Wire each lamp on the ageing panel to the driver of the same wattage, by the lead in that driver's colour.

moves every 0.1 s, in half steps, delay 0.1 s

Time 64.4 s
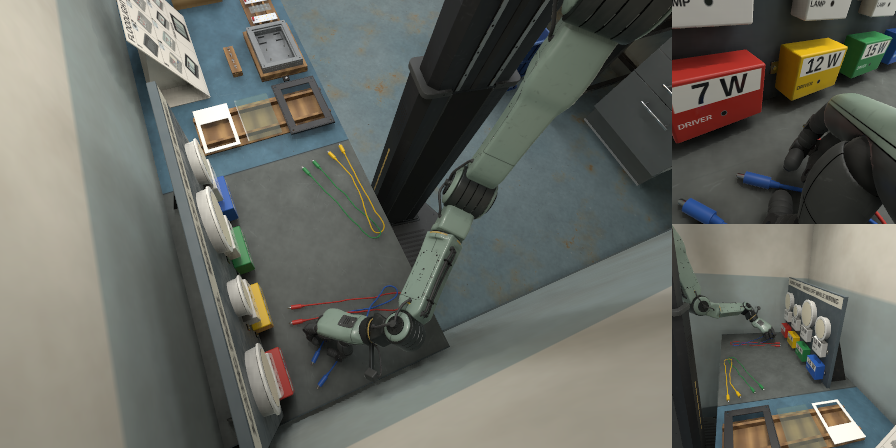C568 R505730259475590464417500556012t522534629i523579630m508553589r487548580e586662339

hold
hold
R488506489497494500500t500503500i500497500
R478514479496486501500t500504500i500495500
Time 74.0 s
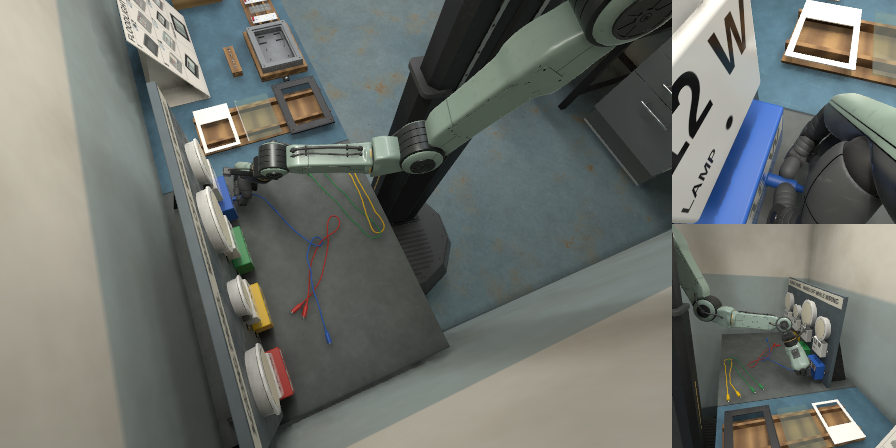C568 R441725362468584456470535589000t521543628i525566631m508554576r486552567e558657366

hold
R497500500
R504500505
R507500505
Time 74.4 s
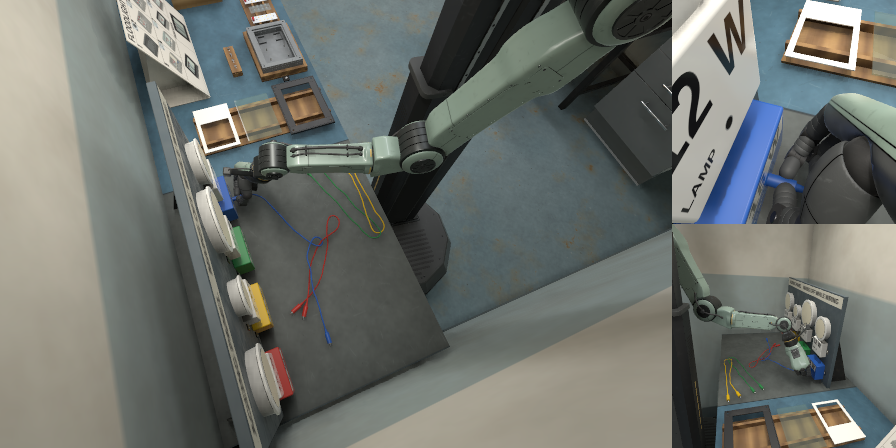C568 R442725363468584456469534589000t521542629i525566631m508554576r486552567e559658366

Rt504515492i503485490
Rt504516492
Rt504517491i504484489
Rt502513493i501487492
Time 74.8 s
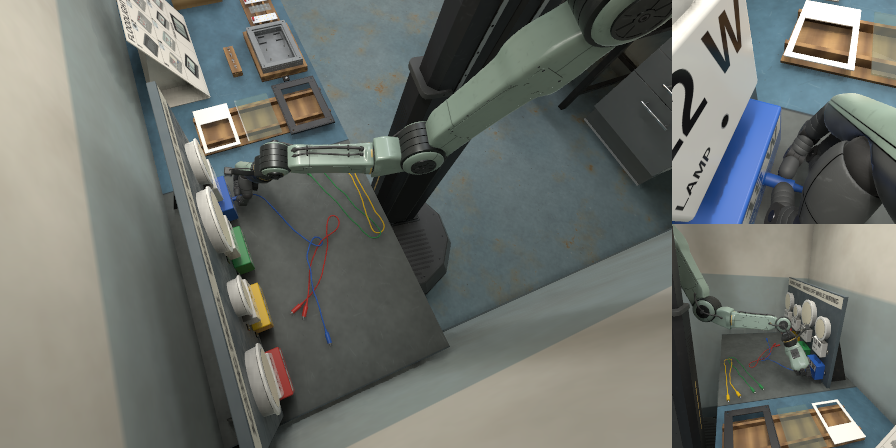C568 R442725363468584456469534589000t523542629i526566631m508554576r486552567e559658366

Rt501504498i501495498
R503500503498502501500t500499500i501500500
Ri501501500
Rt500499500i500502500
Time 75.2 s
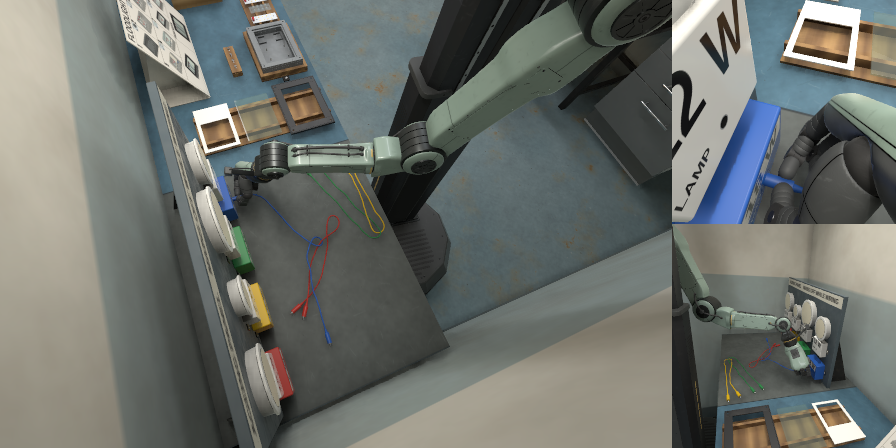C568 R442725363467584456470535589000t523541629i526567631m508554576r486552567e559658366

R501502502500500503500
Rt500497499i500503500
R502500499498502504500t500493501i499508500m500499504r500498503
R504498499497502505500t499490499i498510499m500498508r500497507
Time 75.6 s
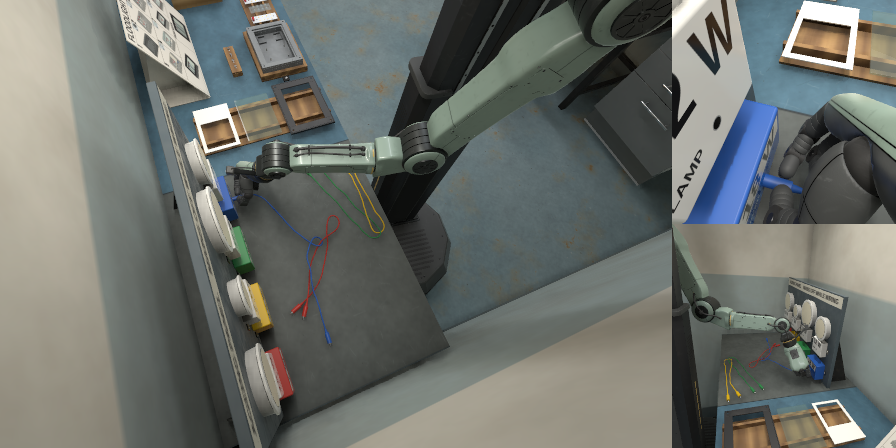C568 R442725363466583456469534589004t523539629i525570631m508554576r486552568e561659366

R517486505498502504500t499495500m500498509r500497508
R531470513501504502500t500500499m500500508r500499507
R552460520506512501500m500501505r500500505
R570452526510522500500t500502500m500501503
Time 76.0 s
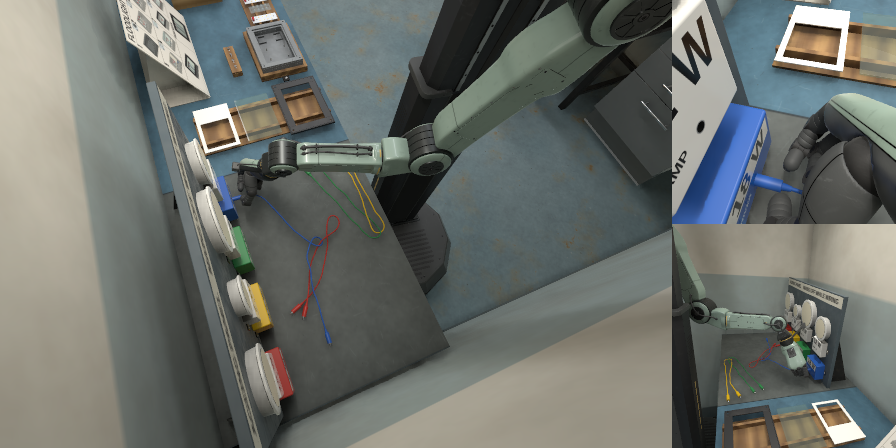C568 R447721365462582457472534590013t522533629i524578630m508552587r487549577e569662366

R591452532514536499500m500500502r500500502
R604458539519546498500
R611472544522548495500
R612488546521550494500
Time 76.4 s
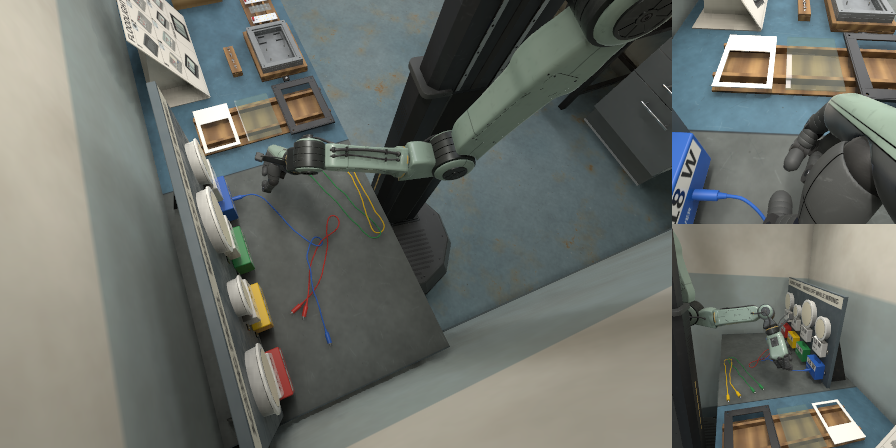C568 R468711374454586480499522597012t522534629i523579630m508552589r487549579e585666366

R609510545521550491500
R602532543520550489500
R580554535518546490500
R555568523515538490500
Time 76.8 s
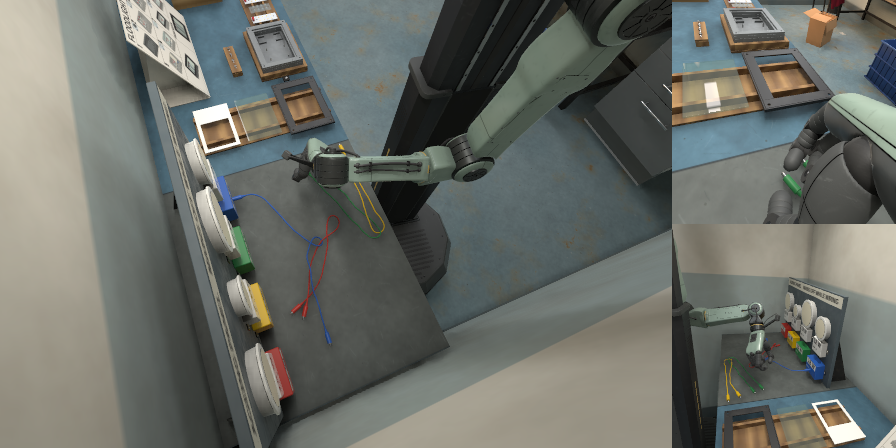C568 R491715385456589510536507593012t522534629i523579630m508552589r487549579e593666366

R530566512509522492500
R512552506503508495500
R507528502
R503508500
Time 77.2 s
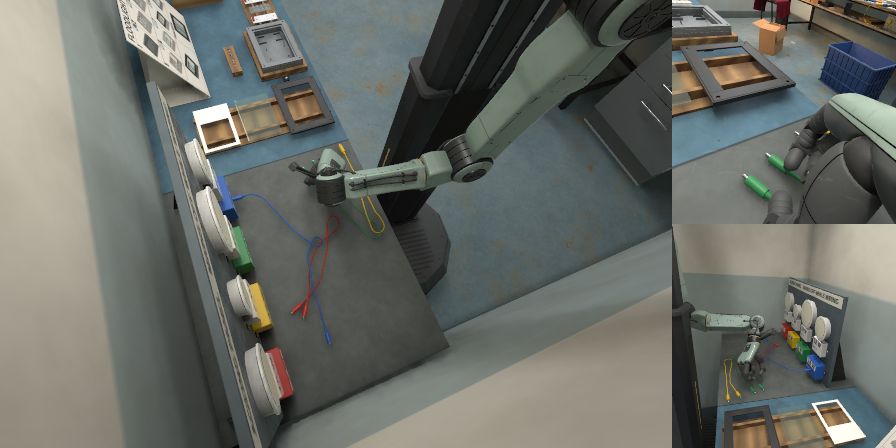C568 R497728389463590521549500587012t522534629i523579630m508552589r487549579e590666366

hold
hold
R482504512
R466508525
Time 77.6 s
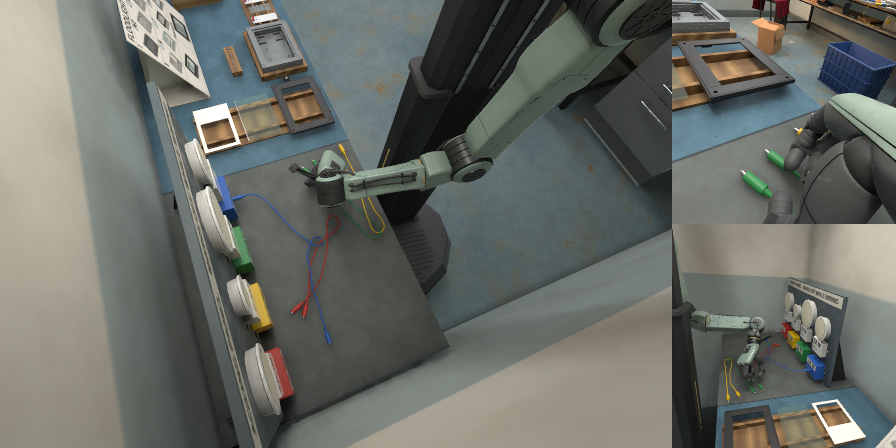C568 R497728389463590521549500587012t522534629i523579630m508552589r487549579e589666365

R463514527500498500500
R468522524
R480524514500498500500
R491520505
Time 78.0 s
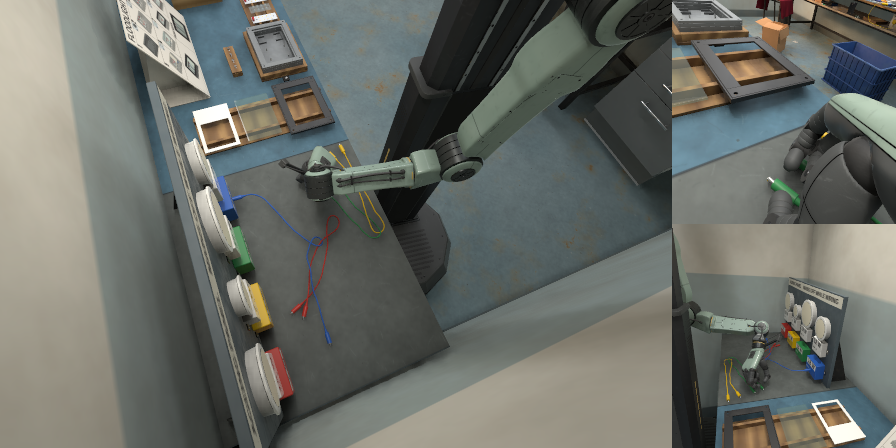C568 R489732394463590521548500588012t522534629i523579630m508552589r487549579e582665365

R493510495501504502500
R491504486501508502500
R488500482500508500500
R488500482499510498500
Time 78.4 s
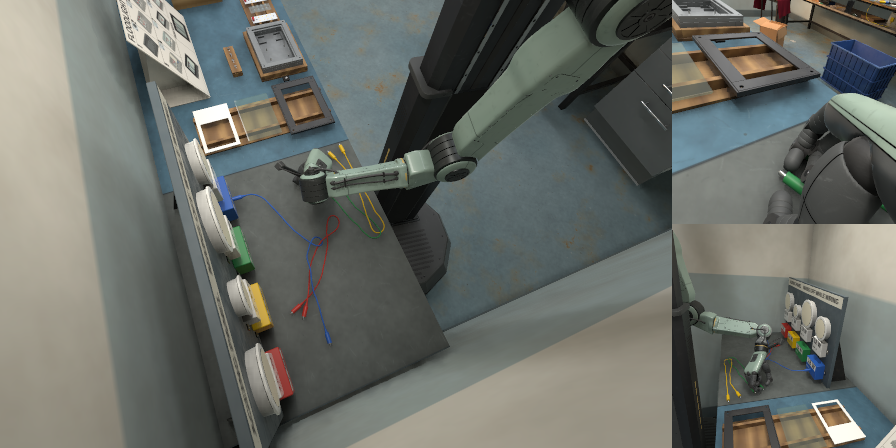C568 R487734393463590522551500586012t522534629i523579630m508552589r487549579e578664364

R486500483499510498500
R487500484500508500500
R502500493
R514500501
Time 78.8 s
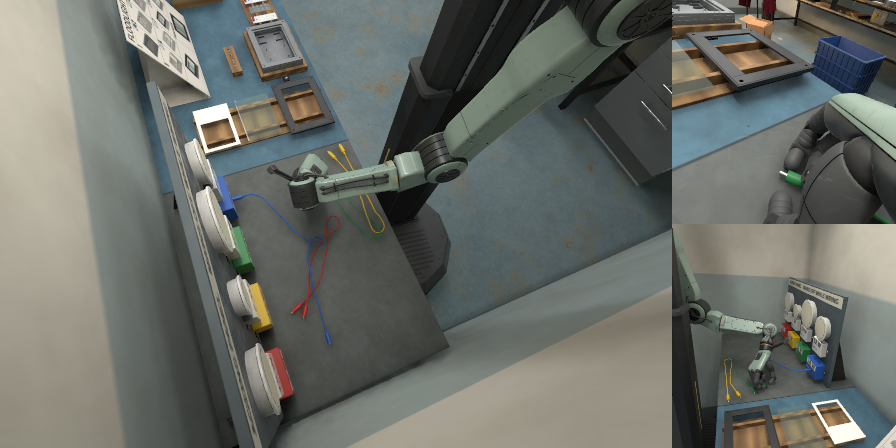C568 R485734389465590525557500582012t522534629i523579630m508552589r487549579e573663363

R522500498
R519500492
R512500493
hold
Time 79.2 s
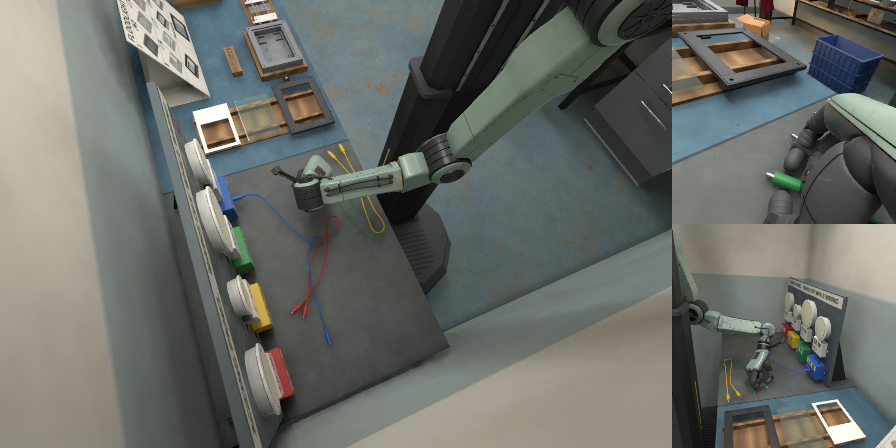C568 R489734388465590524557500582012t522534629i523579630m508552589r487549579e577664363

R498500501
R498500501
R501500502498502501500t500501500i500499500
R504504502498504501500t500505500i500495500
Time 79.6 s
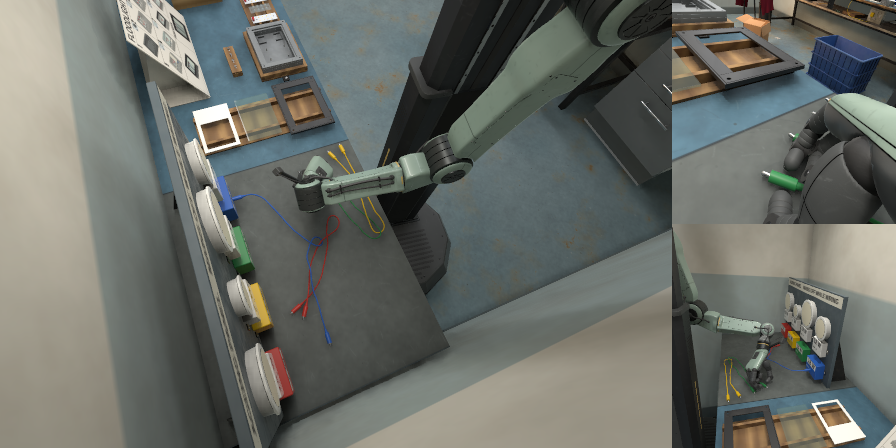C568 R489734388465590524557500582012t522534629i523579630m508552589r487549579e577664363

R507506502500504500500
R504504502i501495500
Ri501495500
Ri500495500
